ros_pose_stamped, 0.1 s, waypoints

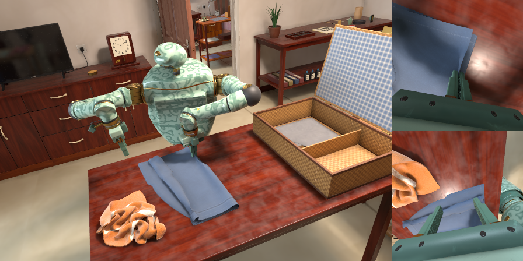R 530 -236 965, -4 13 -99, -94 -33 0, 69. L 402 47 807, 1 0 -100, -42 91 0, 2. Base. Camera 1505 112 1596, -86 -3 -51, 3 99 -10
right_pose: {position: {x: 0.5297, y: -0.2363, z: 0.9655}, orientation: {x: -0.815, y: 0.575, z: 0.056, w: 0.042}}
right_gripper: {position: 0.0689}
left_pose: {position: {x: 0.4016, y: 0.0468, z: 0.8068}, orientation: {x: -0.215, y: 0.977, z: -0.001, w: 0.002}}
left_gripper: {position: 0.0023}
base: {forward: 0.0000, left: 0.0000, turn_left: 0.000}

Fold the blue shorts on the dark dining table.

right_pose: {position: {x: 0.5288, y: -0.2362, z: 0.9653}, orientation: {x: -0.815, y: 0.575, z: 0.056, w: 0.042}}
left_pose: {position: {x: 0.3997, y: 0.0502, z: 0.8066}, orientation: {x: -0.213, y: 0.977, z: 0.000, w: 0.001}}
left_gripper: {position: 0.0030}
base: {forward: 0.0001, left: -0.0003, turn_left: 0.000}
